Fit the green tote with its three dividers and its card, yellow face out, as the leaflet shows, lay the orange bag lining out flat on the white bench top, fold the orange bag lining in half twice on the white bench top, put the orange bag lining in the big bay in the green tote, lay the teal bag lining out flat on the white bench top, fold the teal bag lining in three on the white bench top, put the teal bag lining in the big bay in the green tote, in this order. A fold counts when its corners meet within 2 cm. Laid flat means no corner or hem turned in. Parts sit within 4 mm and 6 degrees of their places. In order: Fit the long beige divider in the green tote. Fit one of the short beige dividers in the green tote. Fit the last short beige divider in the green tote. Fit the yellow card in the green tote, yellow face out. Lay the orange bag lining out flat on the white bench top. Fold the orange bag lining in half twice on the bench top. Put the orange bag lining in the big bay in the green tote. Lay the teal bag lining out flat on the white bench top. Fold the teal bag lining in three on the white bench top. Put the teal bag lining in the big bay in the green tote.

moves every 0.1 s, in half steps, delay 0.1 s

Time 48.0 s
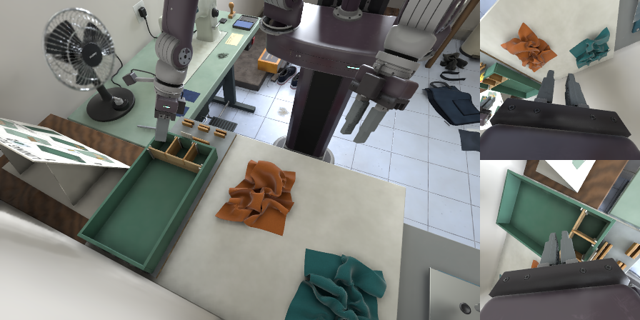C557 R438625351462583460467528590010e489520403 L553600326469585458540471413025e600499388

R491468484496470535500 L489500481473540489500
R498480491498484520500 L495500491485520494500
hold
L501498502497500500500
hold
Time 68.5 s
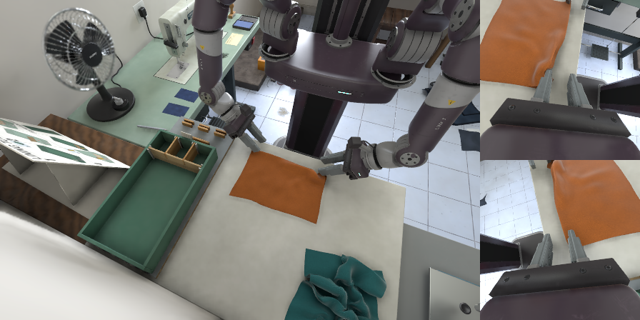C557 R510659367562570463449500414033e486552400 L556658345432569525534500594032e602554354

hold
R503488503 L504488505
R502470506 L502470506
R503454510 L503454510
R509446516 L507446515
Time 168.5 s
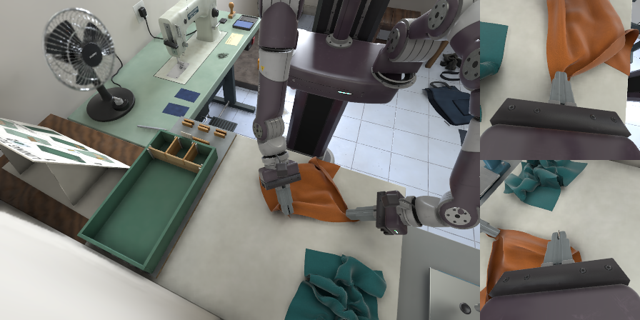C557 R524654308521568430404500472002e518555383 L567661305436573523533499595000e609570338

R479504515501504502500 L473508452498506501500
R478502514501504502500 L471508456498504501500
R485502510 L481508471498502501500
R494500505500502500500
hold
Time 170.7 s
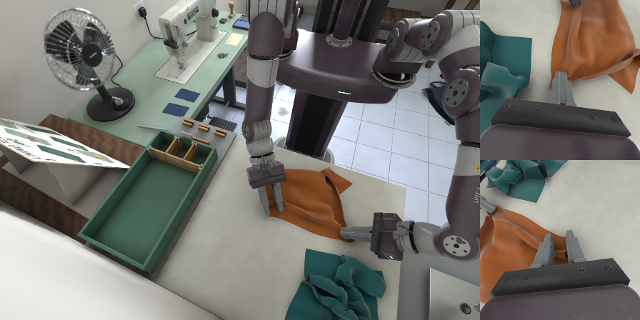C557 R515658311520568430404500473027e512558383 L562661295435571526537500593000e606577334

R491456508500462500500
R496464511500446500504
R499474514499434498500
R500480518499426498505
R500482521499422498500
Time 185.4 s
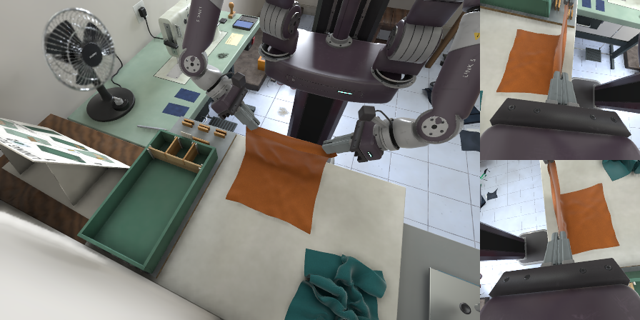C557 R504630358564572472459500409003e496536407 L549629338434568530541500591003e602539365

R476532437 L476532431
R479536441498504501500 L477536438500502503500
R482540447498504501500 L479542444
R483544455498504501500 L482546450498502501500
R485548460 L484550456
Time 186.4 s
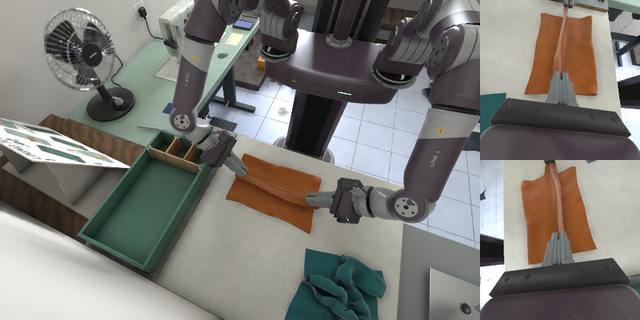C557 R496653336563572469456500410003e487559389 L540653314434567534545500589003e594567342

hold
L501498502498500501500
R503498503
hold
hold
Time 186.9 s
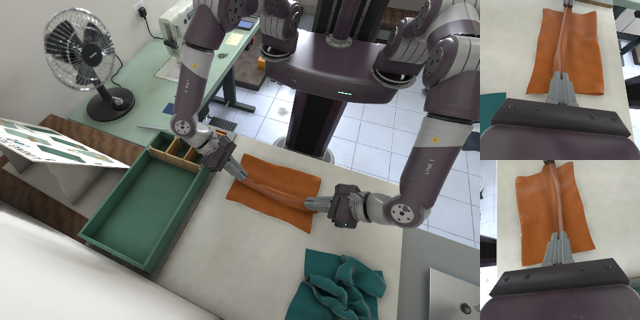C557 R496655335562572469455500410003e487560388 L540655314433567534545500589003e594568342

hold
hold
R499514496509500516500 L500512497
R497530490514500530500 L498524491
R499532490509500524500 L499528493
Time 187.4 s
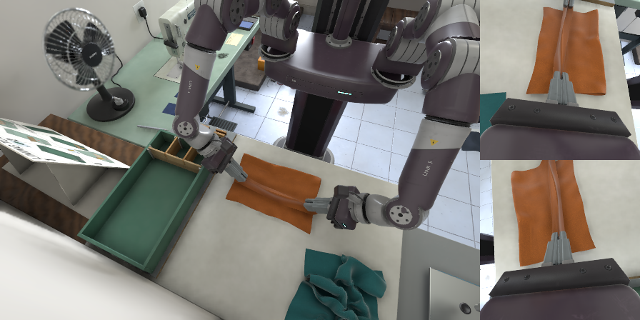C557 R495658334555579473456500410003e489560387 L539657313434567534545500589003e594571340

R499526496503502510508 L500524497500500500508
R497514497 L499514498
R496502495499500498510 L495502494500500503510
R495500491 L495500491500500500500
R494500490500500500510 L495500488499500498510
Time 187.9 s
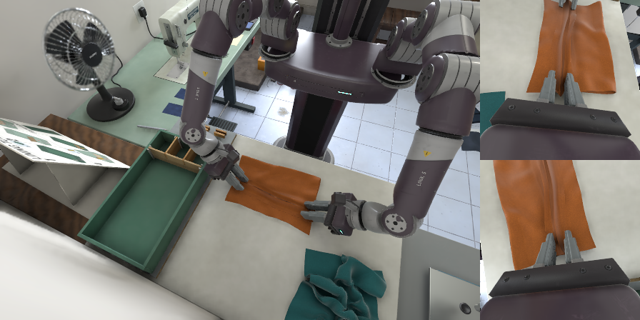C557 R494662332552581474455500411021e490562385 L539661311433566534546500589021e593575339

R495500488 L495500488
R497500490500500500511 L495500491501500502511
R497500490 L495500491
R495500491 L495500491499498498500
L496500495499498498500
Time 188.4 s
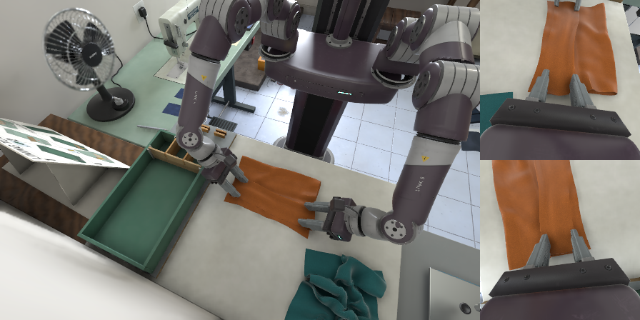C557 R493662329552582474455501411042e489564384 L537661308433566534545500589042e593577338

R499496498 L499496498
R501484502 L501486502
R503470503 L503472503
R505458509 L505460509
R507452515 L507454515
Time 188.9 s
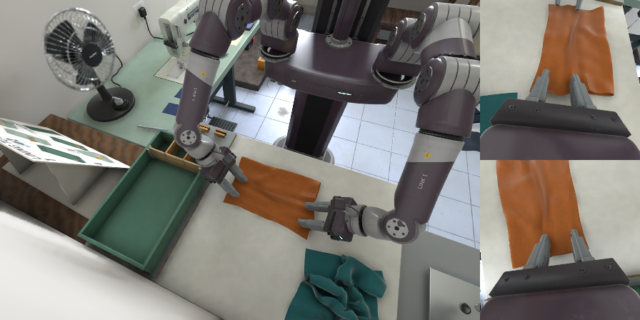C557 R493657329552582474455500411042e490560385 L537656308433566534545500589042e593573339

R509450516 L509450516
R509452516 L509452516
R507470512501500502500 L505470512
R504488505 L502488506
R501498502
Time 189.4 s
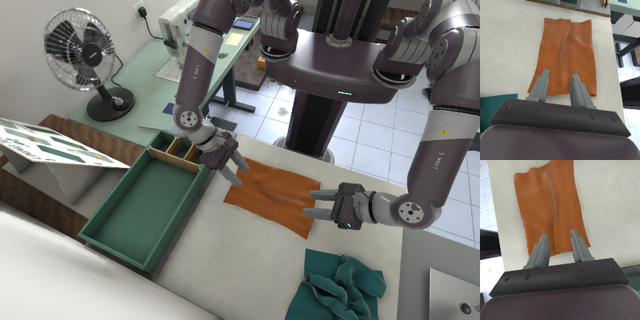C557 R494648332551582474455500411042e493553389 L539647311433566534545500589042e594565342

hold
R501500502500498500511 L499502498
R504514502500498503500 L497514481502498499500
R507532502501498504511 L492530462502494499497
R507542502502498506500 L489542449503494497500
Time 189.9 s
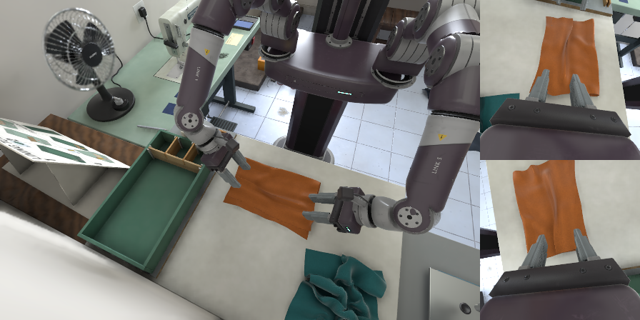C557 R495651332550583475456500410064e493554388 L538650307433567534544498590039e594570339

R506542500502498506500 L488542452502492499500
R504536502 L494536471
R503528503501500502500 L499528490
R500524503 L500524500
R500524503 L501524502
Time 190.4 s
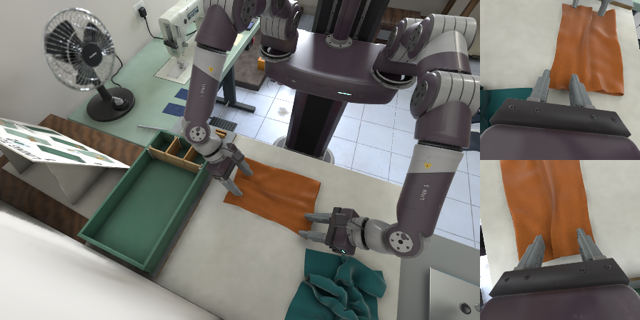C557 R496660332548585477457500410064e492560385 L536659300433567532541497591039e593581335

R501516502 L501516502
R501504502
L501506502500500497500
hold
hold
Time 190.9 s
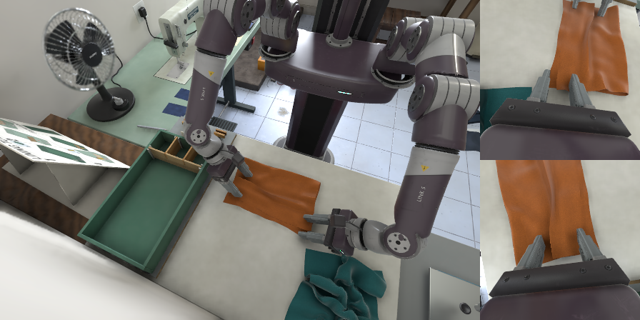C557 R496662332548585477457500410064e492561384 L536661300433567532541497591039e593583335

R500504500500500500504 L500506500500500500497
R500504497500500500507 L499506498500500500494
R500504497 L499506498
R500504497501500502504 L499506498500500497497
R499504496 L497506497
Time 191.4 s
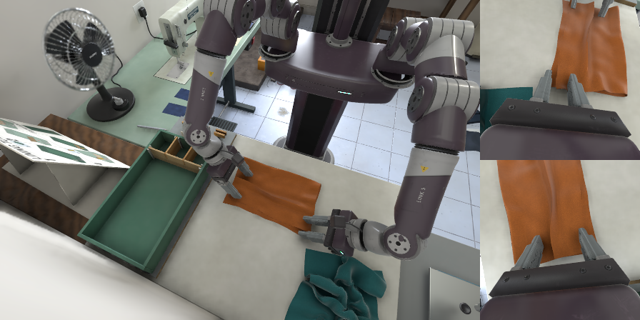C557 R495662332548585476457499410074e492561384 L536661299433566532541497591030e592584335

R499504496502500499503 L497506497500500500497
R499504496 L499506496
R500504497500500500500
L499506498
R500500500 L500502500
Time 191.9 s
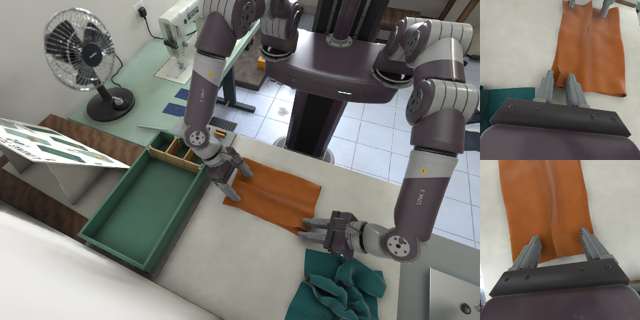C557 R495662331548585476457499410077e492562384 L535661298432566533541497591027e592585334

R500486500 L500488500
R503466503 L500472503
R507454518e506458513 L509458516497500500500e500484503
R510452533 L519454531
R511456541 L524454538494498500500
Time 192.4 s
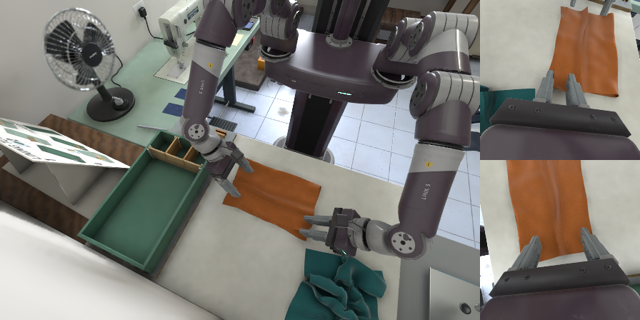C557 R496654334548585476456499410077e493554387 L537654301433567532541498591027e594577338

R509462539 L521458534496500501500
R505474522 L514474520
L506490508
hold
R501500502
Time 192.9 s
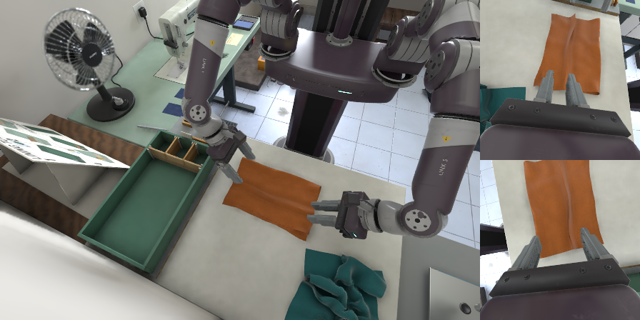C557 R497649338548585477457500410077e494549391 L540649305432567530541500591027e596570341

R501500504500504500485 L500498503500498500495
R504504507499522498500 L493504501498486501500
R509510511495542497472 L486512499498474501494
R510516515495554497500 L485514497500468503500
R507516515495556497484 L483514496500466503494
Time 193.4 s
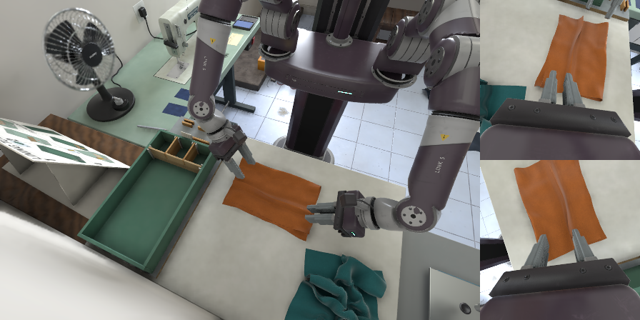C557 R498651340542583463435499424047e496546394 L537651305428566519526500596017e596568344

R506516513495556497500 L485516494498466501500
R506516513495556497484 L486516496500466500497
R506516516495556497500 L486514496501466502500
R504514517495556497485 L486514496500466503495
R504514517495558497500 L486516496498468501500
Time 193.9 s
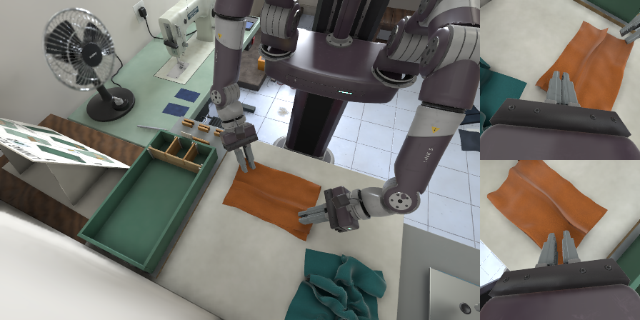C557 R500656344520580443406499466000e502546400 L533655303424565497496500600000e594567349

R504518517495554497500 L487518497498470501500
R503526513496534498500 L493524498498480501500
R500530506 L497530500
R498520501 L500522500
R499506498
